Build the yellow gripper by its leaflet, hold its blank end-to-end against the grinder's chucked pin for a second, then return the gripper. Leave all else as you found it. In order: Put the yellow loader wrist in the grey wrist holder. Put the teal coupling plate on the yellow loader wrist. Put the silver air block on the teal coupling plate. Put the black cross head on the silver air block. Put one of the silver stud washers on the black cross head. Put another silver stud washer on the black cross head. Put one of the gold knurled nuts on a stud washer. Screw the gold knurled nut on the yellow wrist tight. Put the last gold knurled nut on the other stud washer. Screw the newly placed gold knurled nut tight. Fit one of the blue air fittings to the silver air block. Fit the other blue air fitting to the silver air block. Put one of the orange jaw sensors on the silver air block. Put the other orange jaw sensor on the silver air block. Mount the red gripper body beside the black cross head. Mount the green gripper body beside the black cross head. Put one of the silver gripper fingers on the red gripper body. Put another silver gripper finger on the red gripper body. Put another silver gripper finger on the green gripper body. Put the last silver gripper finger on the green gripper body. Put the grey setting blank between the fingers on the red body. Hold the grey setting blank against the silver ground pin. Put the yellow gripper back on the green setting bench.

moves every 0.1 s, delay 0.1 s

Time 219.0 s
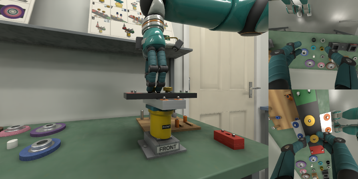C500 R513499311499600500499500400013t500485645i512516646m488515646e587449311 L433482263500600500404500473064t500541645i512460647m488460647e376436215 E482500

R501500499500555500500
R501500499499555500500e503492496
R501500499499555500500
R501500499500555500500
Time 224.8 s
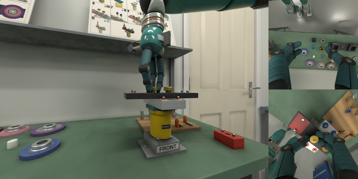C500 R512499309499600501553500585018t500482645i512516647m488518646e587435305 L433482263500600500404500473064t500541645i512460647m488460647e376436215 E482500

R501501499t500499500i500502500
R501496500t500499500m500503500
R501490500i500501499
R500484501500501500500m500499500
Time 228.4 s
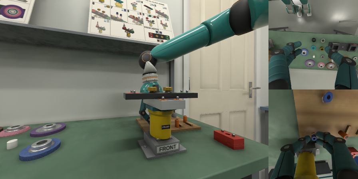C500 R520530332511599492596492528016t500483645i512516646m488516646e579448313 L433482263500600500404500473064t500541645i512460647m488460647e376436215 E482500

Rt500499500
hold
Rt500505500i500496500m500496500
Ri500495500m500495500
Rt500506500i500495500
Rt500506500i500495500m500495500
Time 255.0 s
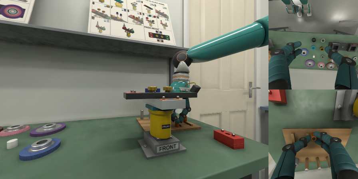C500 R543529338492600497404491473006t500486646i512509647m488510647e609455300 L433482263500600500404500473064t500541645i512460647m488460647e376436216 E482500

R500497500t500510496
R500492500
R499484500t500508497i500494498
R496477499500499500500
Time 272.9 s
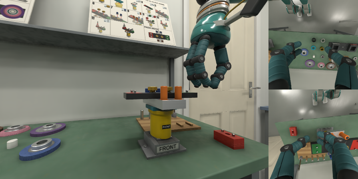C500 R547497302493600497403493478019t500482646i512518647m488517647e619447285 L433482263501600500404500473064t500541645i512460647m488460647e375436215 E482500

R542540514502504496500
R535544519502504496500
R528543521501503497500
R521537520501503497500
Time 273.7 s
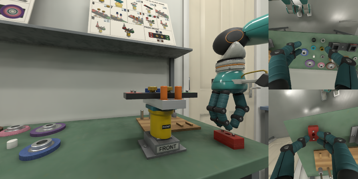C500 R569525314500600499401500485019t500482646i512518647m488517647e629452272 L433482263500600500404500473064t500541645i512460647m488460647e376436215 E482500

hold
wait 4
Rt500492500i500507500m500508500
Rt500486500i500513500m500514500
hold
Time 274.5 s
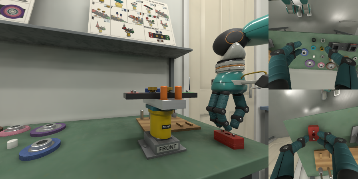C500 R569525314500600500401500485026t500478646i512521647m488521647e629452272 L433482263500600500404500473064t500541645i512460647m488460647e376436216 E482500

hold
Rm500503500
hold
R500501501
R499503501501500500500
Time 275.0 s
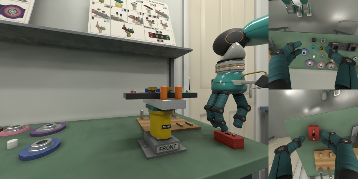C500 R569525314500600500401500485046t500468646i512531647m488531647e629452272 L433482263500600500404500473064t500541645i512460647m488460647e376436216 E482500

R498507500
R498511500
R499514501500499500500
R499515500
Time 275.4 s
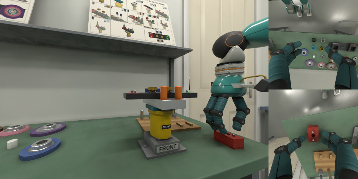C500 R569528314500600500401500485046t500468646i512531647m488531647e628453273 L433482263500600500404500473064t500541645i512460647m488460647e376436216 E482500

R500513500
R500509500
R500505500
hold
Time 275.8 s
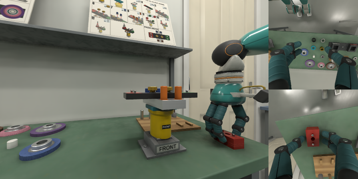C500 R568533314500600500401500485046t500468646i512531647m488531647e628453275 L433482263500600500404500473064t500541645i512460647m488460647e376436215 E482500

hold
hold
Rt500505500i500494500m500495500
hold
Rt500506500i500494500m500495500
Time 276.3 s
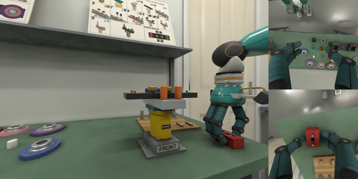C500 R568534314500600500401500485041t500470646i512528647m488529647e628453275 L433482263500600500404500473064t500541645i512460647m488460647e376436215 E482500

Rt500506500i500494500m500495500
Rt500506500i500494500m500495500
Rt500503500i500494500m500495500
Rt500502499i500497499m500499500
Rt500509497i500492497m500495498
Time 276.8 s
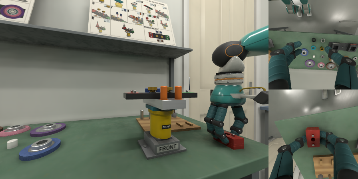C500 R568534315500600500401500485031t500475646i512523648m488523647e628453275 L433482263500600500404500473064t500541645i512460647m488460647e376436215 E482500

Rt500517494i500487495m500489496
Rt500522492i500484494m500485495
R500496500m500486496
R500490500
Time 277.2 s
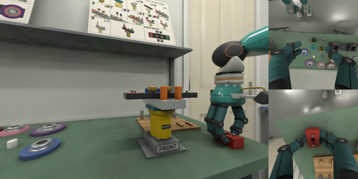C500 R568534315500600500401500485029t500476646i512522647m488522646e628453275 L433482263500600500404500473064t500541645i512460647m488460647e375436215 E482500

R499480500i500484494
R496468500t500520492
R492456500500499500500
R487448500500498500500
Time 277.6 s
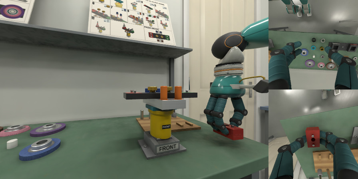C500 R567523315500600501401500484028t500477645i512522647m488522646e628452273 L433482263500600500404500473064t500541645i512460647m488460647e376436215 E482500

R481447500500498500500
R475451499500498500500
R468458499e480491528
R460464498499498500500e474486533
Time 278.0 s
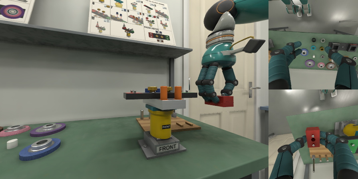C500 R560503314500600501402500482028t500477645i512522647m488523646e625450278 L433482263500600500404500473064t500541645i512460647m488460647e376436216 E482500

R452469497e466484537
R447476497500498500500e460484538
R444482496500498500500e455484536
R443486495500498500500
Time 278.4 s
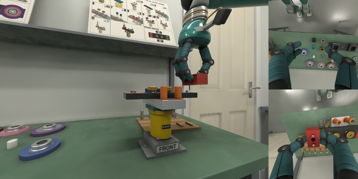C500 R541490313500600501402500479028t500477645i512522647m488523646e611444293 L433482263500600500404500473064t500541645i512460647m488460647e376436216 E482500

R442494494
R442501494500498501500
R447508494500498501500e453495520
R454513493500498501500e458497515
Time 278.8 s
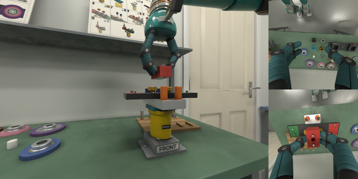C500 R516487311500600501403501477028t500477645i512522647m488523646e589439306 L433482263500600500404500473064t500541645i512460647m488460647e376436216 E482500

R465513495e468499510
R478510497
R489506498
R496502499
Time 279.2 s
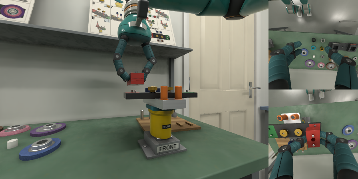C500 R500492309500600501403500475028t500477645i512522647m488523646e574438311 L433482263500600500404500473064t500541645i512460647m488460647e376436216 E482500

R499500500
hold
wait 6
R501500499m500485495
R501501498501500501500
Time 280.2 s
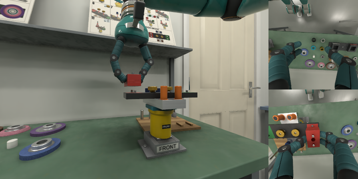C500 R499492309500600501403500475028t500477645i512522647m488523646e573438311 L433482263500600500404500473064t500541645i512460647m488460647e376436216 E482500

R502502497501501501500
R502502496501501501500
R502503496
R501504497
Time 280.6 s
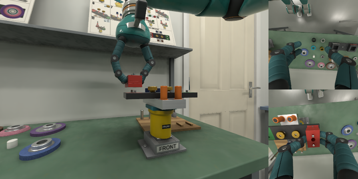C500 R500493307498600502403499476028t500477645i512522647m488523646e575439311 L433482263500600500404500473064t500541645i512460647m488460647e375436216 E482500

R501504498500501500500
R500504499
R500505500
R500505500
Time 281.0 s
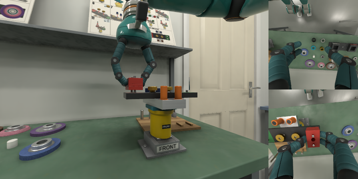C500 R500495307498600502403499477028t500477645i512522647m488523646e575439311 L433482263500600500404500473064t500541645i512460647m488460647e376436216 E482500

R500505500
R500505500
R500506500
R501507500
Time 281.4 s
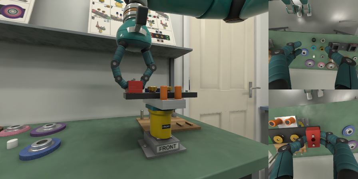C500 R500496307498600503403498477028t500477645i512522647m488523646e575440312 L433482263500600500404500473064t500541645i512460647m488460647e376436216 E482500

R500500500500500500500
R501499500t500518494i500482495m500483495
R501500500
hold
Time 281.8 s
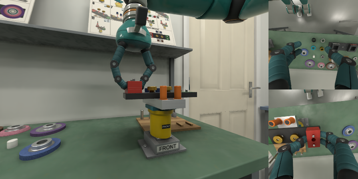C500 R500497307498600503403498477028t500478645i512523647m488523646e575440312 L433482263500600500404500473064t500541645i512460647m488460647e375436216 E482500

hold
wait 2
R501498500
R501496500
R500496500
